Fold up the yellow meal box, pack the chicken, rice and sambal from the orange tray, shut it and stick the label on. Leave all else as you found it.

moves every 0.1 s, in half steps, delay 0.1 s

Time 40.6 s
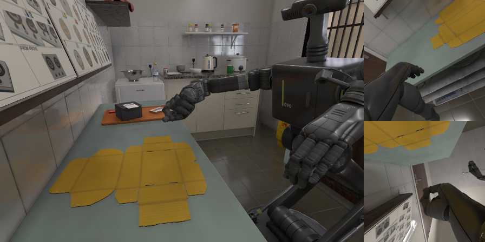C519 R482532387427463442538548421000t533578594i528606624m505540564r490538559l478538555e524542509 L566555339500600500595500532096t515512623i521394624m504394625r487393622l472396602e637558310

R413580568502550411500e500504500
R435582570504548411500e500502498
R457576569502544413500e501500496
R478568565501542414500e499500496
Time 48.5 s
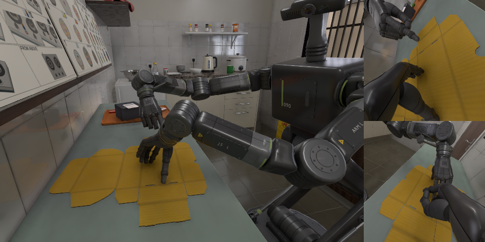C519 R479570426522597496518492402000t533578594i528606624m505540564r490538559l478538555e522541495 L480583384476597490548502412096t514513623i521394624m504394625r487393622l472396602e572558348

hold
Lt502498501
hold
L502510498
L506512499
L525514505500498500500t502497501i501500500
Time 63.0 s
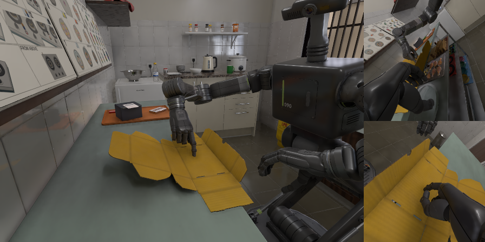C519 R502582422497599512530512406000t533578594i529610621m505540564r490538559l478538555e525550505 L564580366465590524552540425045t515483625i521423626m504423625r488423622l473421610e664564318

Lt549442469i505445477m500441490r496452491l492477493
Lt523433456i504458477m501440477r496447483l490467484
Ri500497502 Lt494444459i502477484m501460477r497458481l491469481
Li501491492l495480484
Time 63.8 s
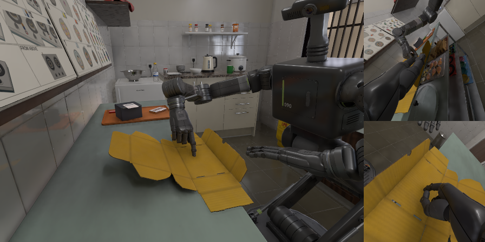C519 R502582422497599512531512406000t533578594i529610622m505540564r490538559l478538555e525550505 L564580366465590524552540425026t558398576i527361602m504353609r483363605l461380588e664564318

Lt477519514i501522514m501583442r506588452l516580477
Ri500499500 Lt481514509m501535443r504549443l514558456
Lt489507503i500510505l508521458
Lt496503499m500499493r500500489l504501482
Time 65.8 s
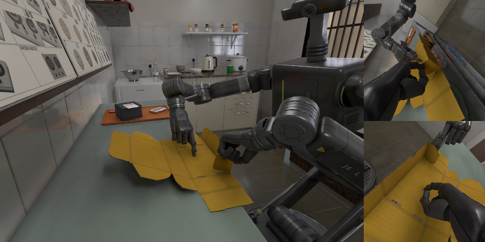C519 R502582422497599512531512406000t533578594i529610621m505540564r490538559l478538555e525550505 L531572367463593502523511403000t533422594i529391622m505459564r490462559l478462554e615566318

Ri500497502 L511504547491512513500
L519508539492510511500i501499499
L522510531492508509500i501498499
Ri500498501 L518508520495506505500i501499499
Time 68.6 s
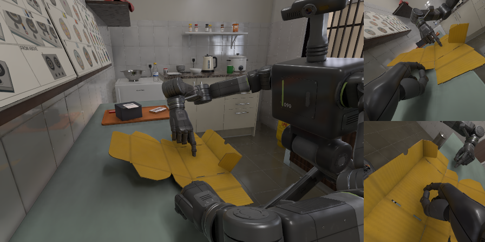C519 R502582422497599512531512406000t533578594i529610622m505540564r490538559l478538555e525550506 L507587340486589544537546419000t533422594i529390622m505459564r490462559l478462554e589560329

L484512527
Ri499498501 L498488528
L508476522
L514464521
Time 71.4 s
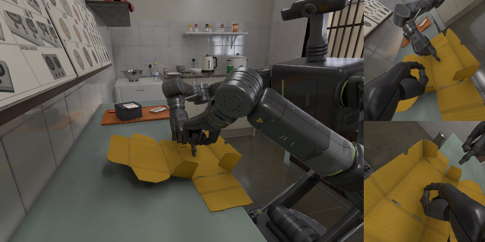C519 R502582422497599512531512406000t533578594i529610621m505540564r490538559l478538555e525550506 L514562369492599508545510411000t533422594i528390621m505459564r490462559l478462554e590555326

Lt500502503i500501501
Ri500496501 Lt499515516i496501502m500500502
Lt494545530i492503502m501499505r500500502l501500501
Lt487571529i489504502m501499508r500499505l501500503
Lt486573515i492504501
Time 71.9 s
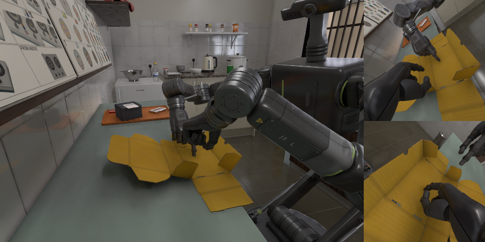C519 R502582422497599512531512406000t533578594i529610621m505540564r490538559l478538555e525550506 L514562369492599508545510411006t530446617i523391623m506459567r490462560l478462555e590555326

Lt487551501i494502501m500498505
Lt493527495m500498503r500500502l500500501
Lr500499502l501500501
hold
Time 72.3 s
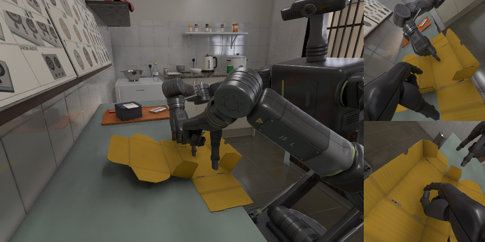C519 R502582422497599512531512406000t533578594i529610621m505540564r490538559l478538555e525550506 L514562369492599508545510411069t516510624i515395624m506457573r490461564l478462557e590555326

R504492511500504502500 Lt500492501i500504501r500499502l500499502
R509466524493512503500 Lt500489501i500509501
R515440538487520503500 Lt500488501i500512501l500499501
R519426545483526505500i500502500e516480573 Lt500489500i500508499
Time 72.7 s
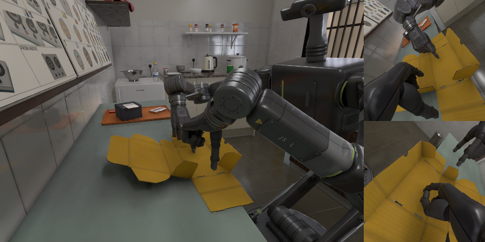C519 R503578425496600509525509404000t533578594i529606622m505540564r490538559l478538555e525550509 L514562369492599508545510411057t516503624i515405627m506457574r490460566l478461559e590555326

R527432557479524504500i500503499 L505496515498502500500t499488500
R538444573476518507500i500503499 L507498536496504499500t500488500i500505499
R547464587474512509500 L511500555494508501500t500495500i500510500
R554478593474508509500 L512500562492508500500t500496500i500506500
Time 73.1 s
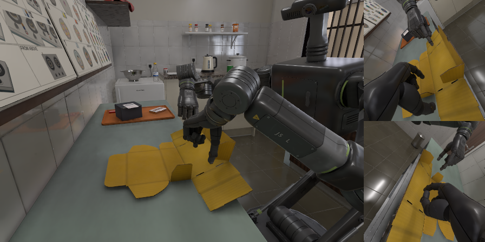C519 R509566437492599494510495401000t533578594i529609622m505540564r490538559l478538555e531547528 L515562374493600506543509410040t515490624i515412625m506457574r490460566l479461559e589555327

R561494588476506507500 L512500562492508500500t500497500i500505500
R566510577485504505500 L514502562492508498500i500503500e478494516
R566524565489504504500 L513506558492508498500t501487499i501514499m500500498r500499498l500500499
R566532556491504504500 L511516553492508498500t500499500i500502500m500500501r500499500l501500500
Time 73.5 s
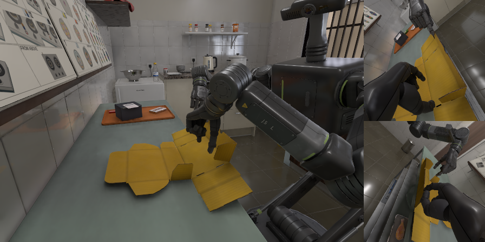C519 R521565454486597480506481402000t533578594i529610621m505540564r490538559l478538555e550545553 L517562386493600500537503407033t515486624i515420626m506457574r490460566l479461559e585555330

R552542543493502503500 L510526543494508499500m500500501
R530556524 L507538528498504500500r500500501l500500501
R509564506 L502544513
R498562498500500500500 L499548506
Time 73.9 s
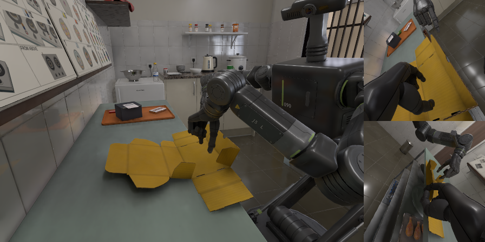C519 R530576462484596476505477403000t533578594i529610621m505540564r490538559l478538555e567535566 L518568394494600497534499406031t515485625i515421625m506457574r490459566l479461560e582556334

R498544498 L500546502
R502520500 L502540502
L504532501
L504526501
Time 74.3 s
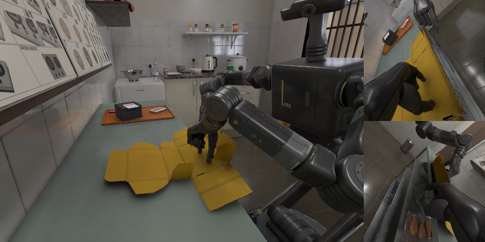C519 R530583462484596476505476403000t533578594i529610621m505540564r490538559l478538555e567537566 L518578395494600497534500406032t515486625i515421625m506457574r490459566l478461560e584561334

L502520498
L500520498
L500516498
L502506498
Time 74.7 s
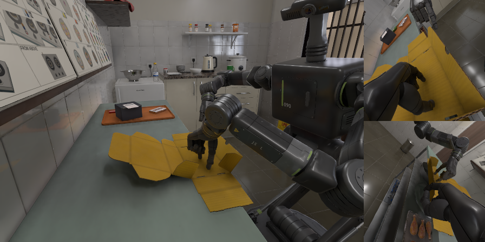C519 R530583462484596476505476403000t533578594i529610621m505540564r490538559l478538555e567537566 L518582395494600498534500406032t515486624i515422625m506457574r490459566l478461560e586564334

hold
Li500499500
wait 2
R500498498
R499498496 Li500498500
hold
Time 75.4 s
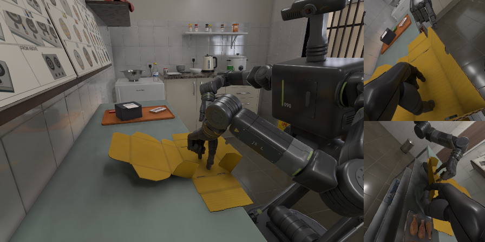C519 R530583462484596476505476403000t533578594i529610621m505540564r490538559l478538555e567537566 L518582395493600498534500406032t515486624i515421625m506457574r490459566l478461560e586564334

Li499498500
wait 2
L502508498
L502510498
L510510500500494500500
R498496498 L516510503500492500500
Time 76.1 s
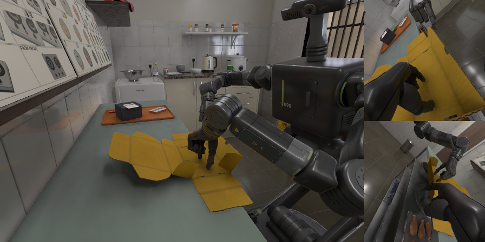C519 R529583461484596476505476403000t533578594i529610621m505540564r490538559l478538555e567538565 L518582395493600497534500406032t515486624i514421625m506457574r490459566l478461560e586564334

R483484494500498500500 L516510503500494500500i501498501
R465470491501496504500 Lt504500500
R452462484504490511500e461522474
R450460475507486518500e452528466 L506510499t504500500
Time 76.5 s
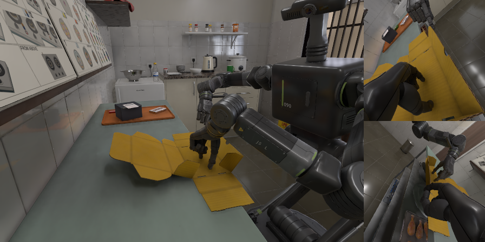C519 R526581460483596476507477403000t533578594i529609621m505540564r490538559l478538555e564540564 L519582396492600497538500407032t513486624i514420625m506457574r490459566l478461560e588565333

R455462462508484522500 Lt504500500i502499500
R465468452508486522500 Lt504500501
R479476445506486522500 Lt504500501i502500500
R492482441505486524500i500502499 Li502500500
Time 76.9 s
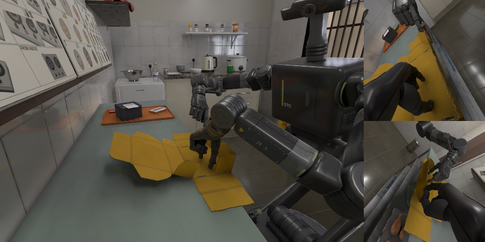C519 R516574454473594478520483403000t533578594i529608622m505540564r490538559l478538555e553547555 L519582396492600497538500407032t514486624i514420625m506457574r490459566l478461560e588565333

R506490440503486523500i500503499 L506510499500500498500
R520498443502486521500 Lt505500500i501501500
R532506455502488519500
R535510468502490519500
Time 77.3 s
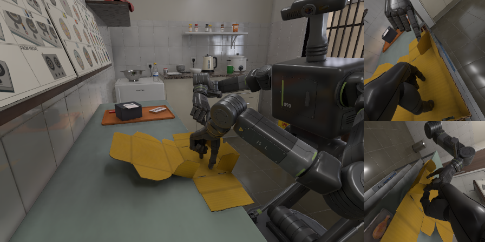C519 R515572442461589477532490406000t533578594i529610621m505540564r490538559l478538555e545551545 L520582396493600497538500407032t514485624i516419625m506457574r490459566l478461560e588565333

R535514479501492515500 Li500502500
R531514486500492512500 Lt505500500
R522508492 Lt506501501
hold
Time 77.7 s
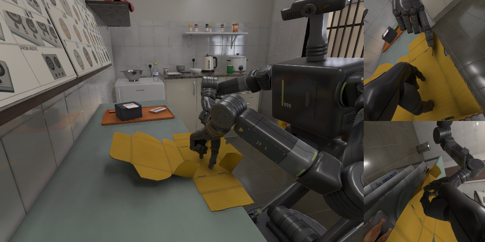C519 R521574437453585475539495408000t533578594i529610621m505540564r490538559l478538555e544554543 L520582396492600497538500407032t514486624i515419625m506457574r490459566l478461560e588565333

Li501503501
hold
R500496500 Li500502500
R491480506
R481464514i500499500
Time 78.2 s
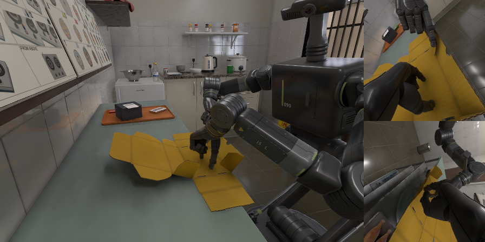C519 R522575436452584475540495408000t533578594i529611621m505540564r490538559l478538555e544554543 L520582396492600497537500407032t515486625i516421626m506457574r490459566l478461560e588565333

R470464518498504487500
R464474517497506475500 Lt505501500
R460482516497508467500
R460488516497508463500
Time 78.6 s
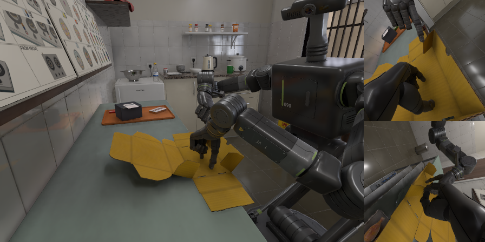C519 R517569440459588475537491407000t533578594i529609621m505540564r490538559l478538555e543551544 L520582396493600497537500407031t515486625i515421625m506457574r490459566l478461560e588565334

R455494519495510462500 Li499500500
R448500526491510463500
R432512543488510467500 Lt504500500
R417524556486510471500
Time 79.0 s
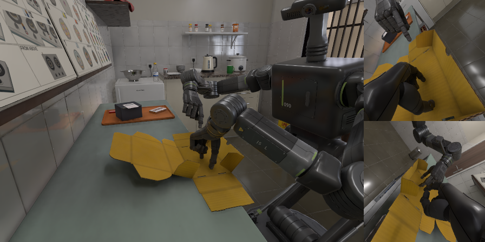C519 R508568444482595473527478406000t533578594i529610621m505540564r490538559l478538555e542551543 L520582396493600497537500407032t515486624i515421625m506457574r490459566l478461560e588565333

R411536557483510472500
R413544545483508474500e490522478
R421556525486506479500e479524461
R427566507490504482500 Li500499500
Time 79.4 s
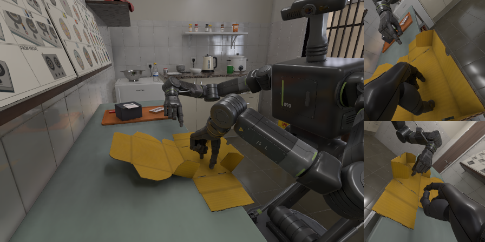C519 R491575455500593462515463408000t533578594i529610621m505540564r490538559l478538555e543555541 L520582396493600497537500407032t515486624i515422625m506457574r490459566l478461560e588565333

R434566495491504484500
R441562488493504486500
R466542479496502491500
R490520469 Li501499500
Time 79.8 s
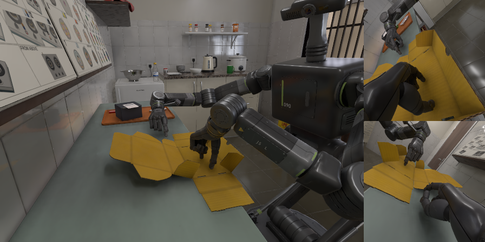C519 R477588455511589455507454411000t533578594i529610621m505540564r490538559l478538555e537561528 L520582396493600497537500407032t515486624i515421625m506457574r490459566l478461560e588565333

R508496471
R517480477
R522470482
R524464481 Lt503501500
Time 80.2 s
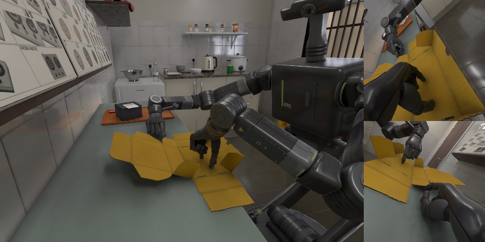C519 R477589450512588454506454412000t533578594i528609621m505540564r490538559l478538555e535562525 L520582396493600497537500407032t516486624i515421625m506457574r490459566l478461560e588565333

R529460477501502504500
R534456472504504509500i501500500e507484528 Li500499501
R538458463512504513500
R536464456518504512500 Li500498501
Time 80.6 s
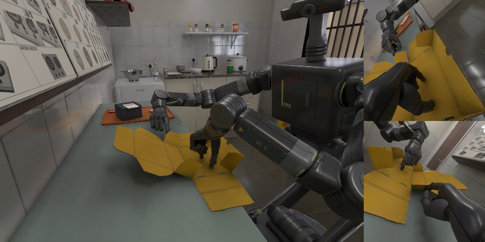C519 R482582445509589456506455411000t533578594i528609621m505540564r490538559l478538555e537561529 L520582396493600497538500407032t516486624i515421625m506457574r490459566l478461560e588565333

R533476450521508506500 Lt501500501
R530488445524514503500
R521502447522516501500i500502500 Li500498500
R510512453520514500500
